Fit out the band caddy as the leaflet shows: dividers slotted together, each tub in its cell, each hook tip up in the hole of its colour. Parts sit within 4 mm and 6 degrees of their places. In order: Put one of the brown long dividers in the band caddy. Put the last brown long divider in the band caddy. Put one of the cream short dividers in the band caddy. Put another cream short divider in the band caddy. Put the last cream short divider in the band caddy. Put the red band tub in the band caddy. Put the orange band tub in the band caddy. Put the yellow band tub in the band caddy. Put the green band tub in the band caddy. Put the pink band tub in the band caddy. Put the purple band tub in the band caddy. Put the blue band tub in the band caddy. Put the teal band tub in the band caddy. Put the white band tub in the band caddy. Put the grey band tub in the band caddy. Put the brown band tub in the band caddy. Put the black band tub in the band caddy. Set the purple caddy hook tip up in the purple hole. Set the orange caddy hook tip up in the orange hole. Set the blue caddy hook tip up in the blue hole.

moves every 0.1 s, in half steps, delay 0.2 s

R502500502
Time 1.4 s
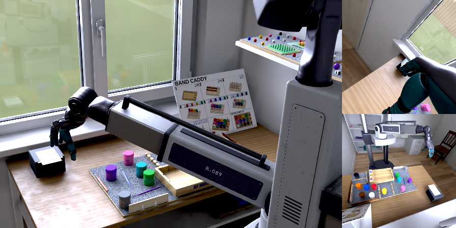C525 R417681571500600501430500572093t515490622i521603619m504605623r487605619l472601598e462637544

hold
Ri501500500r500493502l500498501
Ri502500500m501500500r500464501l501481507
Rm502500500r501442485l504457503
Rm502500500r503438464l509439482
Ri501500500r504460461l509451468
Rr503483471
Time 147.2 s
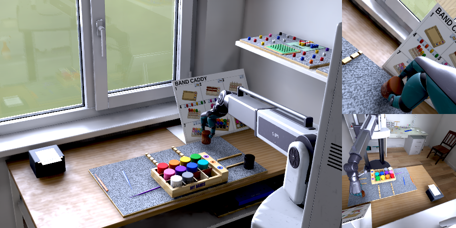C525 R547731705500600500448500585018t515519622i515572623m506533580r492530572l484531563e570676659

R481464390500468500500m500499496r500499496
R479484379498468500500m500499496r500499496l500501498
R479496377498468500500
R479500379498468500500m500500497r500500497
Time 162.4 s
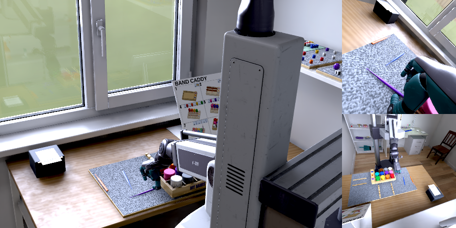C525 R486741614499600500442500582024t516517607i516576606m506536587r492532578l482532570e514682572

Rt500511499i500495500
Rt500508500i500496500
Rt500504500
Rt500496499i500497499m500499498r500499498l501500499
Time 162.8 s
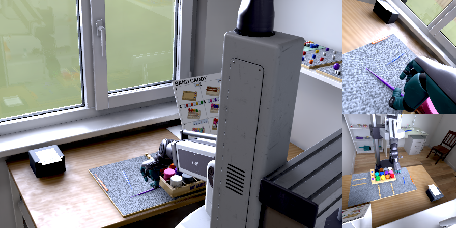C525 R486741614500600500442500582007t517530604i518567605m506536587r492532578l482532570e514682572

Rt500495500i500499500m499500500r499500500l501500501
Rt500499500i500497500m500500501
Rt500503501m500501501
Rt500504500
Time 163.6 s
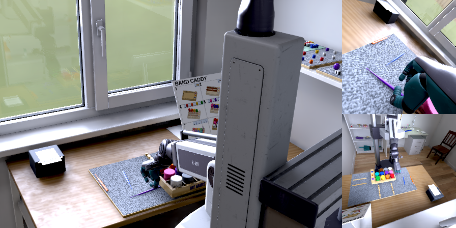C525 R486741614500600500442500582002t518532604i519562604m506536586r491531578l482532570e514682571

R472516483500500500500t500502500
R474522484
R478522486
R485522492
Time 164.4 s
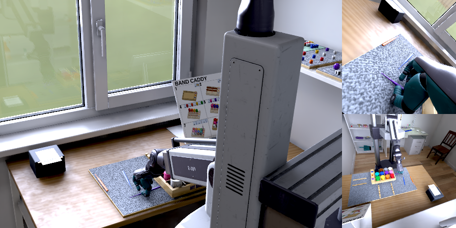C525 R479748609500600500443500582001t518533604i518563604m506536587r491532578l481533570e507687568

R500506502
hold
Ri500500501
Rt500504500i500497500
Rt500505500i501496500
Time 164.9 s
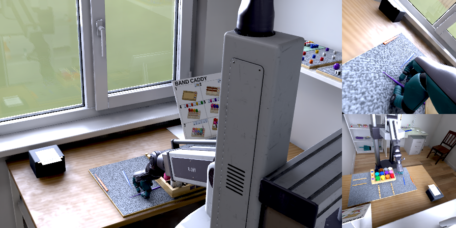C525 R478750609500600500443500582001t518533604i518562604m506536587r491532578l481533570e507689568

hold
Rt500503500i501496500
Ri500496499
Rt500502500i500496499
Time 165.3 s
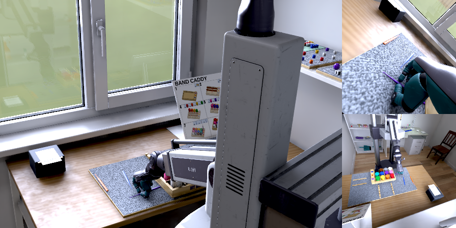C525 R479750609500600500443500582000t518537604i519558604m506536587r491532578l481533570e507689568

Rt500502500i500496499
Rt500499499i500499499m500500499l501500500
Rt500500499i500498499m500499497r501499497l501499498
Rt500501498m500498496r501499496l502499497
R500496502t500502499m500498496r500499496l502499496
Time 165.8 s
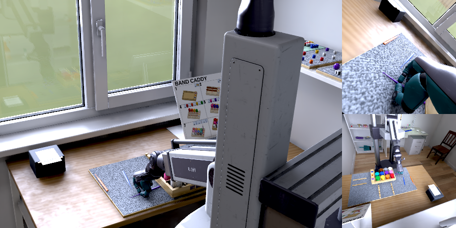C525 R478750609500600500443500582000t517539604i519555603m506536587r491532578l481533570e507689568

R500490500i500498499m500498496r500499496l501499496
R500484500m500499496r500499496l501500497
R500480502t500502499r500499496
R500476502m500500497
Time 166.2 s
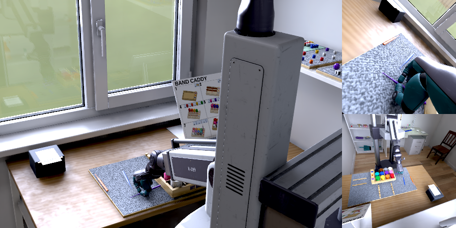C525 R479749609500600500443500582000t517539603i519555603m506534583r492531574l483531566e507688568

R500472502
R500480502
R500492502
hold
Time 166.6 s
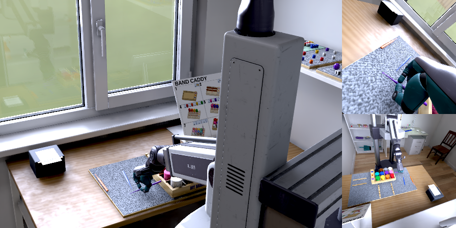C525 R479744609500600500443500582000t517539604i519554603m507534579r492530572l483531564e508684567

hold
R500476502497502508500
R503448505493504519500
R511424508487506530500
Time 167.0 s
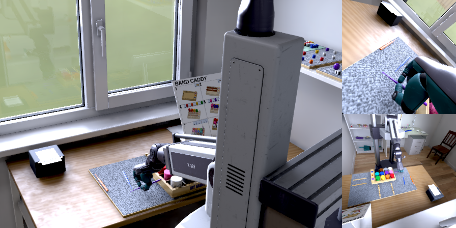C525 R479742609500600500443500582000t517539604i519554603m507534579r492530572l483531564e508683567

R518406515484508540500
R530402527481508546500
R542406539480508547500
R558428554482508548500
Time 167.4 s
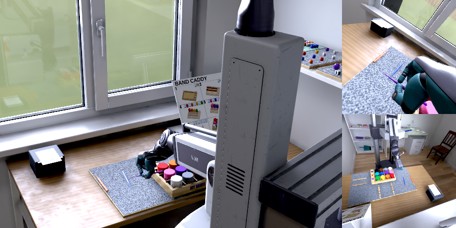C525 R480727610479598492447496585000t517539604i519554603m507534579r492530572l483531564e516673570

R571450566480508547500
R579476575480508547500
R586496581480510547500
R588506581480510547500
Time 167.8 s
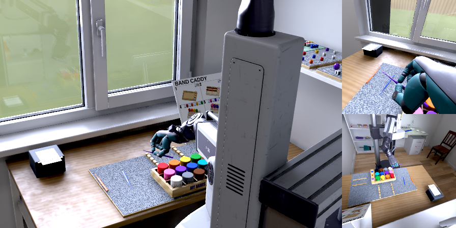C525 R491710620446582481455491589000t517539604i519554603m507534579r492530572l483531564e536668582

R585508578480510547500
R585508578480510547500
R585508578483508546500
R583510576483508546500
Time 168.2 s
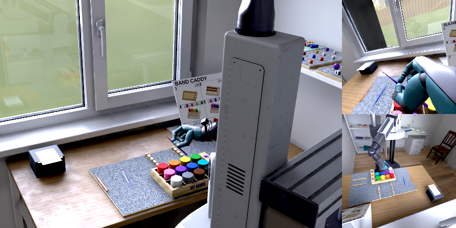C525 R507708635423559476463489592000t517539604i519554603m507534579r492530572l483531564e558680600

R581510576481510546500
R577510575481510546500
R572512570483508544500
R553522549487506532500
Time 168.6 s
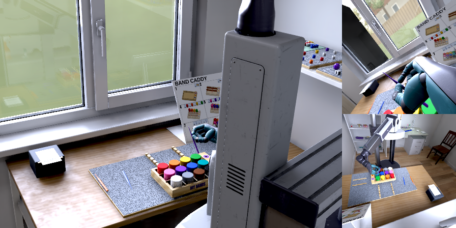C525 R527709653405520476474492596000t517539604i519554603m507534579r492530572l483531564e577696616

R530530527491504521500
R508522511494502511500
hold
R496500499
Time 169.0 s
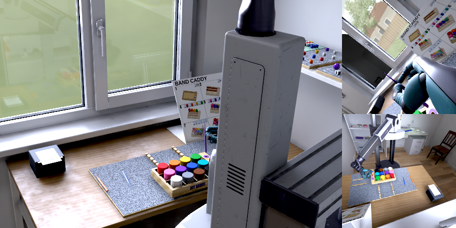C525 R540712665402493480480496598000t517539604i519554603m507534579r492530572l483531564e587710625

hold
hold
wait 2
R496498501
hold
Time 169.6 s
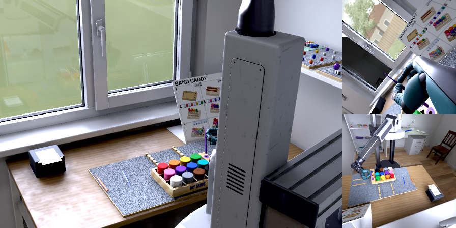C525 R540713665402491480481497598000t517539604i519554603m507534579r492530572l483531564e587712625

R496500499
hold
hold
R501502492503500505500
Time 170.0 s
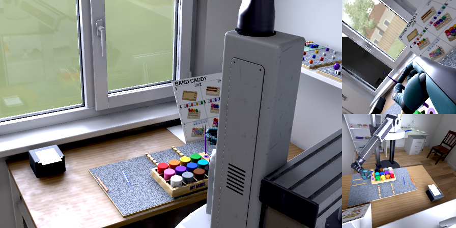C525 R539713665402491480480497598000t517539604i519554603m507534579r492530572l483531564e587712625

R504504485507500509500
R504506485507500507500
R504508490
R501508496
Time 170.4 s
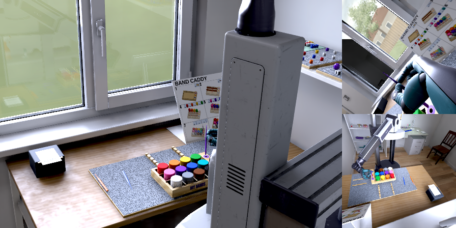C525 R540714663403488480481493598000t517539604i519554603m507534579r492530572l483531564e587714624

R498508500
R498514500
R498520500
R498514500
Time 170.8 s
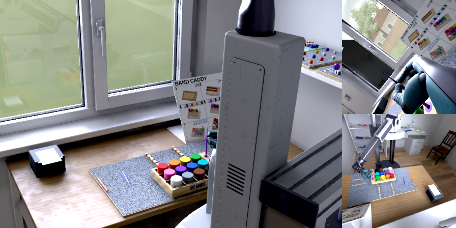C525 R541715662403488480481492598000t517539604i519554603m507534579r492530572l483531564e588716623

hold
hold
R498516502498500500500
R498530502498500502500
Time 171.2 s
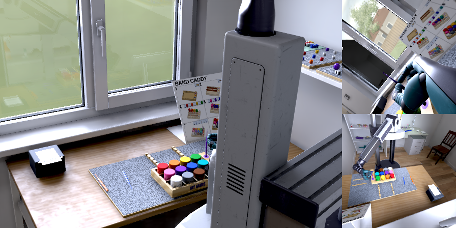C525 R541718661403488480481492598000t517539604i519554603m507534579r492530572l483531564e588719623

R500532502
R500526502
R498518500
R498510500
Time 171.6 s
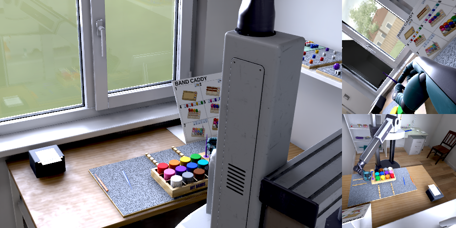C525 R541723662403486480481493598000t517539604i519554603m507534579r492530572l483531564e588723623

R498506500
hold
Rt500501500i500499500r500500499
Rt500499500i500501500r500499500
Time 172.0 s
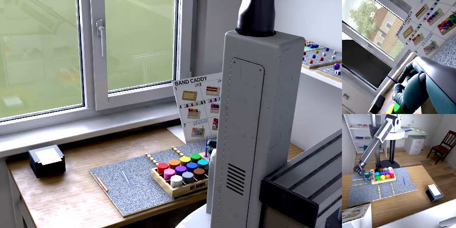C525 R541725662403487480481493598000t518538604i519554603m507534579r492530572l483531564e588726623

Rr499500500
Rt500499500r500500499
R498500502t500496500i499505501m500501503r500501502l500500502
Rt500493502i499508502r500501503
Rt500493501i499508502m500501503l499501504
Rt500496500m500501503r500501503l500501502
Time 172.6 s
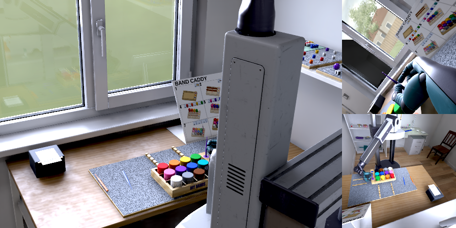C525 R541726662403487480481493598000t518537604i519556603m507534579r492530572l483531564e588726623

Rt500499499m500501503r500501503l500501502
Rm500501503l500501502
Rm500501503l500500504
Rl500500503
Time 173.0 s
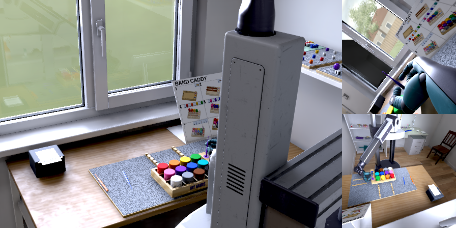C525 R541726662403487480481493598004t518531604i518564605m507535583r492531576l482532567e588726623

Rm500500502
hold
R500500500
R508500501
R517500505
R527496508
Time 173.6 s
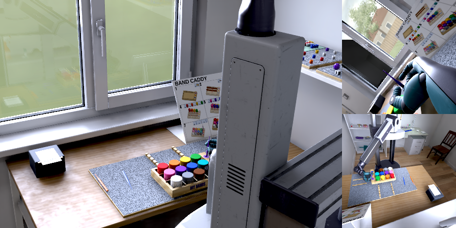C525 R541726662403487480481493598004t518531604i518564605m507536587r492532578l482532570e588726623

R531488507t500502500i500499499
R520466503497504493500i500498499
R502440500492510485500t500502499i500497499m500499497r500499496l501500498
R489408494488514476500t500499500i499500500m499500500r499500500l500500501
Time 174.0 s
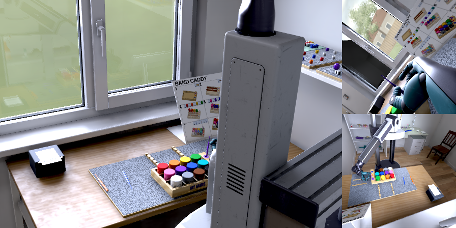C525 R547724663403487480481493598004t518531604i518564605m507536587r492532578l482532570e593725624

R478386488485518469500t500502499i500498499m500500498r500499498l501500499
R458382481485520467500t500500501i500501501m500501502r500500501l500500502
R437392476485520467500
R410420465483520467500
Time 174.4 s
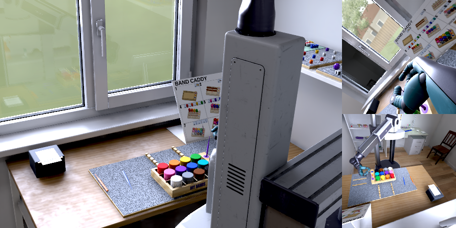C525 R545706662400502490490504599001t518532603i518562604m506536586r491531577l482532570e590699617

R393452459483520469500
R381476457483520469500
R379490456485518467500
R376494454485518467500
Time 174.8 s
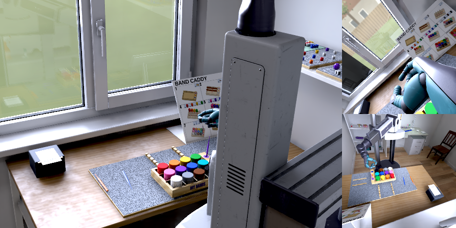C525 R528690655404526503508516598001t518533604i518563605m507536587r492531578l482532570e570670601

R376496454483520467500
R378498454483520467500
R377498456483520467500
R377496458483520467500
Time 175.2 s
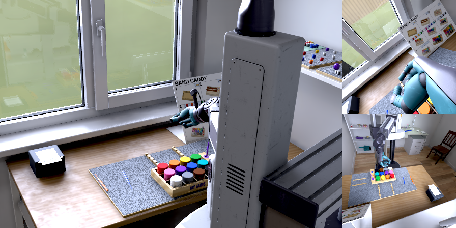C525 R502689646414550512527524593002t518533604i518563605m507536587r492531578l482532571e540657588

R379498458483520465500
R381498459483520465500
R381502461483520467500
R386526464483520467500
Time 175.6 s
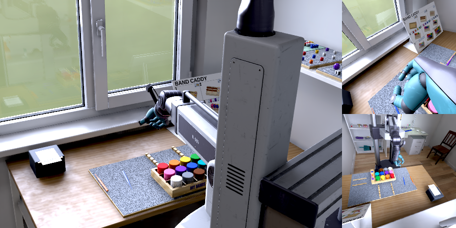C525 R475689636432571516547526585002t518533604i518563605m507536587r492531578l482532571e508648579

R398554468483520467500
R419582475483518467500
R440604482483518467500
R459616489483520467500
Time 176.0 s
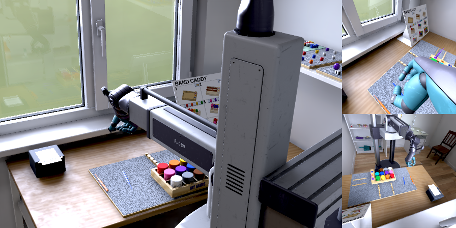C525 R452694628454588516565521573002t518533604i518563605m507536587r492531578l482532571e474646577

R471620493483520467500
R480620497483518469500
R486616500482518471500
R491596503486516473500
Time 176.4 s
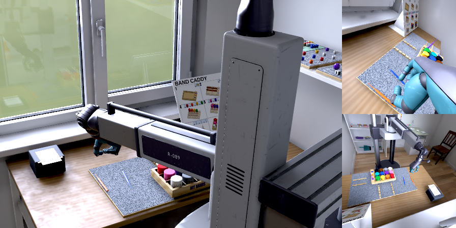C525 R442719624480597509579511560002t518533604i518563605m507536587r492531578l482532571e450665582

R494570501491510480500
R498536500495504491500
R502510502496502497500
hold
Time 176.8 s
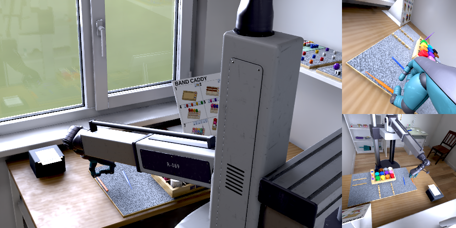C525 R441739624498600502586501550002t518533604i518563605m507536587r492531578l482532571e436684589

hold
R500500500
hold
R502500500
hold
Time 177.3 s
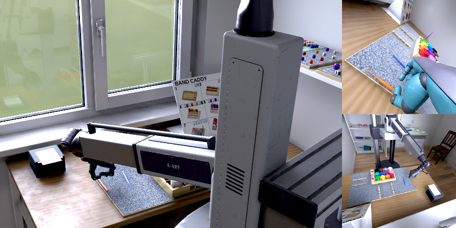C525 R441741624500600500587500549002t518533604i518563605m507536587r492531578l482532571e436685590

hold
hold
R496496501
R489494504502502500500
R483502516
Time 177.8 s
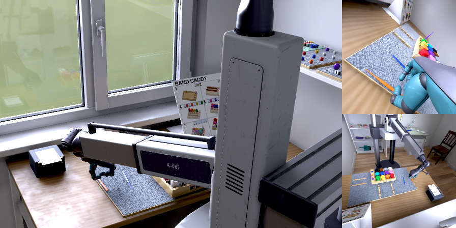C525 R441741624500600500587500549002t518533604i518563605m507536587r492531578l482532571e436685590

R484512526500500500500
R485520528
R488524526
R491522519
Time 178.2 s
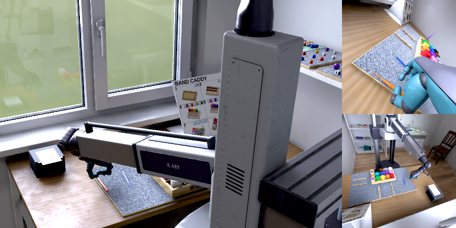C525 R437742627500600500587500549002t518533604i518563605m507536587r492531578l482532571e433686593

R494518509
R499516504
R500514502
R500510500
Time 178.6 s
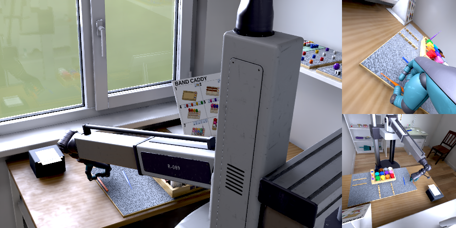C525 R436747631500600500587500549002t518533604i518563605m507536587r492531578l482532571e431690597

R500506500
hold
Rt500502500i500498499
Rt500505500i501495499
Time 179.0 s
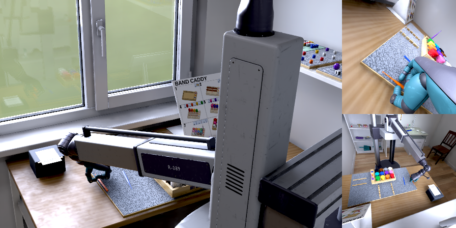C525 R436749631500600500587500549002t518533604i518563605m507536587r492531578l482532571e431692597

hold
Ri501495499
Rt500502500i500495499
Ri500495499
Rt500502500i500496499
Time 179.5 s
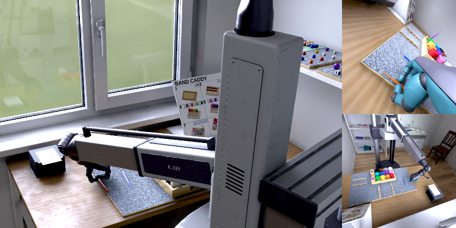C525 R436749631500600500587500549000t518537604i519558604m507536587r492531578l482532571e431692597

Rt500500499i500499499
Rt500501498i500498498m500499498r500499498l501500498
Rm500498496r500499496l501500497
Rt500503498i500497499m500498496l502499497
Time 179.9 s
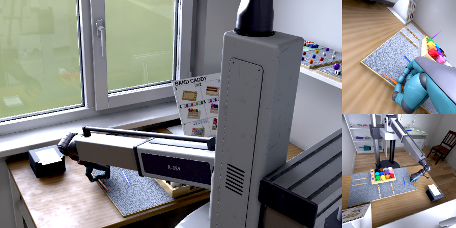C525 R436749631500600500587500549000t517538605i519554603m507536587r492531578l482532571e431692597

R502494500m500498496r500499496l501500497
R502486500m500499496r500499496l501500497
R500482500r500499496
R500480502
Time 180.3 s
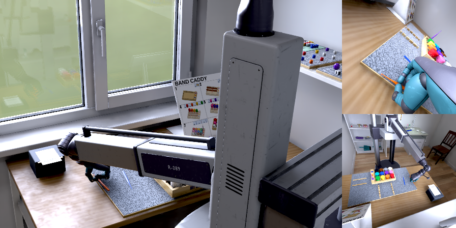C525 R436749630500600500587500549000t517538604i520554603m507534583r492530575l483531567e431692597

R500474502m500500498r500500497l501500499
R500472502
R500482500
hold
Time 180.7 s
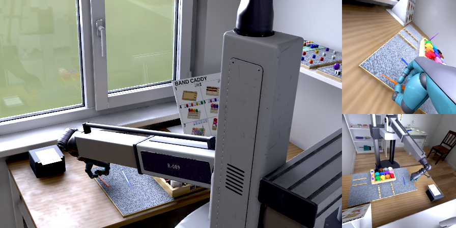C525 R436744631500600500587500549000t517538605i520554603m507534580r492530572l483531564e431688597

hold
hold
R502508502
R502518502
R500524502
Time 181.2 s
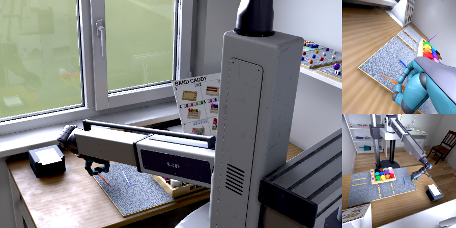C525 R436742630500600500587500549000t517538605i520554603m507534579r492530571l483531563e431686596

R500524500
R500518500
R500514500
R500510502
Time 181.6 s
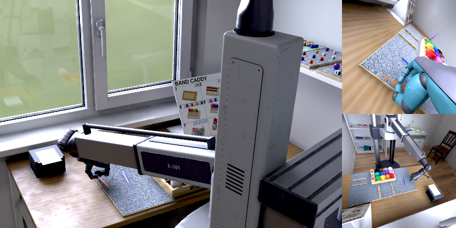C525 R436746631500600500587500549000t517538605i520554603m507534579r492530571l483531563e431690597

Rt500502498i500499499
R502502500t500501500r500500499
Rt500499500i500501500r500499500l501500500
Rr499500500l499500500
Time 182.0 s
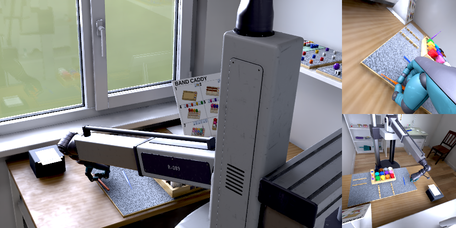C525 R436748631500600500587500549000t517538604i520554603m507534579r492530571l483531563e431692597

Rt500498500r500501500l500500501
Rt500496500i499506502m500501503r500501503l500501502
Rt500493501i498509502m500501505r500501503
Rt500493500i498509502m500501505r499501503l500501502
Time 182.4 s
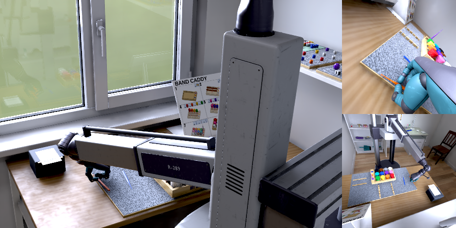C525 R436749630500600500587500549000t517537604i520554603m507534579r492530571l482531563e431692597

Rt500496499m499501504r499501503l500501502
Rt500500499m499501503l500501502
Rr500500502l500501502
Rm500501502r500500502l500500502
